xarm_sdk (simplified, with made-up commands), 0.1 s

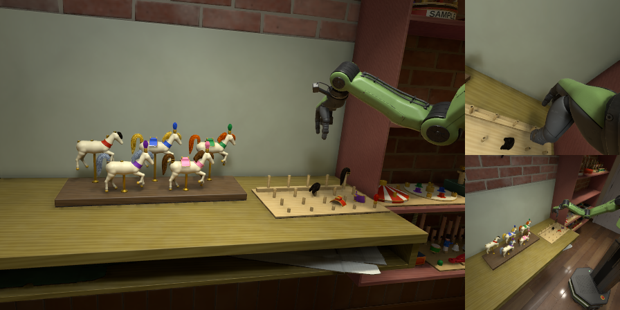R 545 -478 230, 1 -6 -100, 48 -87 6, 37, tips 15 11 124, 15 82 126, 6 43 74, -10 40 66. Base. Camera 319 644 412, 43 -87 -25, -89 -46 7
arm.set_servo_cartesian([544.9, -477.9, 229.8, 176.6, 1.4, 28.8])
arm.set_gripper_position(330)
arm.move_thumb(15.1, 10.6, 124.4)
arm.move_index(15.3, 82.4, 125.7)
arm.move_middle(6.4, 43.2, 74.3)
arm.move_ring(-10.3, 40.3, 66.1)
base.move(0.0, 0.0, 0.0)

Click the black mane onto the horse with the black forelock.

arm.set_servo_cartesian([545.7, -477.5, 229.3, 176.7, 1.5, 28.8])
arm.set_gripper_position(326)
arm.move_thumb(14.9, 11.2, 124.2)
arm.move_index(15.5, 82.9, 125.5)
arm.move_middle(6.4, 43.2, 74.4)
arm.move_ring(-10.3, 40.3, 66.2)
base.move(-0.2, 0.0, -0.1)
